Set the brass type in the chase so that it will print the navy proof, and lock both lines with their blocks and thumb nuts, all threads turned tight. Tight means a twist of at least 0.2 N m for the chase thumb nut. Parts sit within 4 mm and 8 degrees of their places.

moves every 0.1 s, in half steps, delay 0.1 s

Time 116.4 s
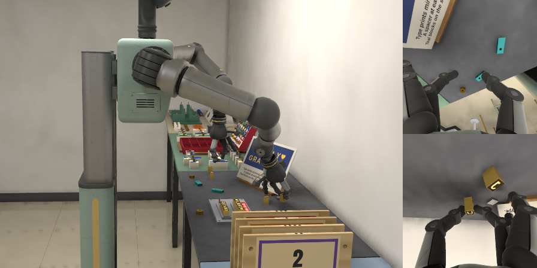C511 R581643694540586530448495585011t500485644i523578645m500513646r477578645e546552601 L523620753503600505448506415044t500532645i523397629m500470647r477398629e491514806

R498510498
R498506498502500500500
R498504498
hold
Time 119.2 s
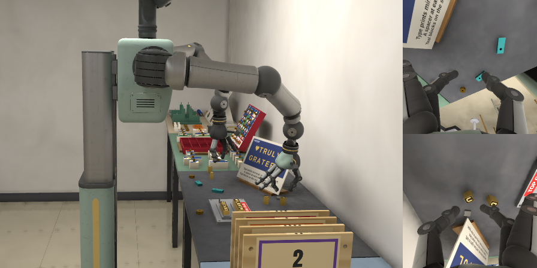C511 R582637694492599507407495464038t500471645i523600631m500527647r477601631e548528637 L523620753503600505448506415044t500532645i523397629m500470647r477398629e491513806

R498514498489456493500
R496510496494476496500
Re497512510
hold
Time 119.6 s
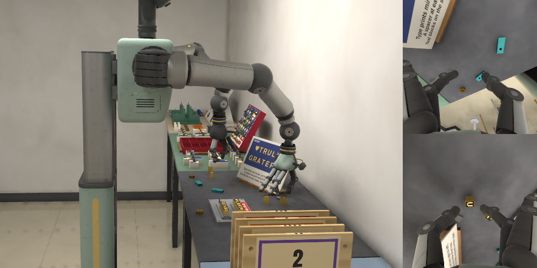C511 R582639694496600497421495439038t500471645i523600631m500527647r477601631e546529643 L523620753503600505448506415044t500532645i523397629m500470647r477398629e491513806

hold
R498508498500506500500t500501500i500502498m500498500r500502498
R496520498500510500500t500504500m500495500
R496524498500508500500e491534511
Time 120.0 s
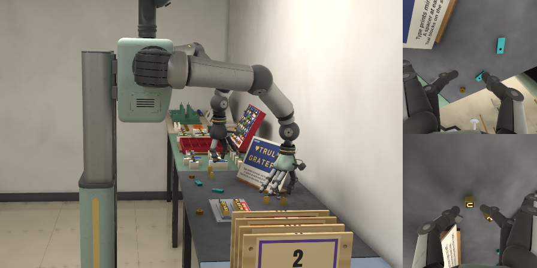C511 R582640694496600497419495441038t500471645i523600631m500527647r477600631e545530644 L523620753503600505448506415044t500532645i523397629m500470647r477398629e491513806

R496524496t500504500m500495500e493534511
R496516496t500504500i500503497m500495500e493524510
R498508496t500504500m500495500
R498502498t500504500m500495500
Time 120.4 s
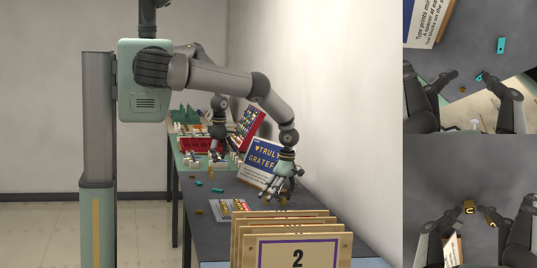C511 R582645694496600497417495444026t500476644i523599632m500520647r477600632e544536645 L523620753503600505448506415044t500532645i523397629m500470647r477398629e491513806

Rt500504500m500495500
Rt500504500m500495500
Rt500504501m500495500
Rt500499500m500498499
